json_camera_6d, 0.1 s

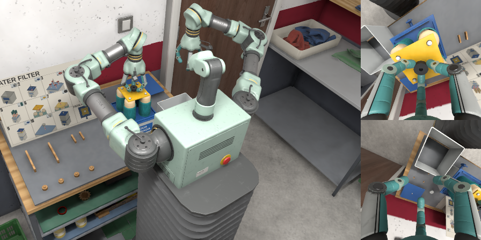R 34 -260 1607, -11 72 68, -86 28 -43, 59, tips 0 -38 146, 32 18 146, -33 19 146. L -201 -141 1526, -12 72 68, -80 34 -50, 26, tips 0 22 147, 17 -11 147, -19 -10 146. Base. Camera 2065, 11 -72 -68
{"right": {"position": [0.034, -0.260, 1.607], "rotation": [0.505, 0.633, -0.587, -0.856, 0.280, -0.434], "gripper": 0.059, "thumb": [0.000, -0.038, 0.146], "index": [0.032, 0.018, 0.146], "middle": [-0.033, 0.019, 0.146]}, "left": {"position": [-0.201, -0.141, 1.526], "rotation": [0.592, 0.600, -0.538, -0.797, 0.340, -0.499], "gripper": 0.026, "thumb": [0.000, 0.022, 0.147], "index": [0.017, -0.011, 0.147], "middle": [-0.019, -0.010, 0.146]}, "base": [0.000, 0.000, 0.000]}

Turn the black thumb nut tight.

{"right": {"position": [0.034, -0.260, 1.607], "rotation": [0.505, 0.633, -0.587, -0.856, 0.281, -0.433], "gripper": 0.059, "thumb": [0.000, -0.037, 0.146], "index": [0.032, 0.018, 0.146], "middle": [-0.032, 0.019, 0.146]}, "left": {"position": [-0.202, -0.142, 1.526], "rotation": [0.062, 0.691, -0.720, -0.991, -0.043, -0.127], "gripper": 0.011, "thumb": [0.000, 0.014, 0.144], "index": [0.007, -0.003, 0.141], "middle": [-0.009, -0.006, 0.142]}, "base": [0.000, 0.000, 0.000]}
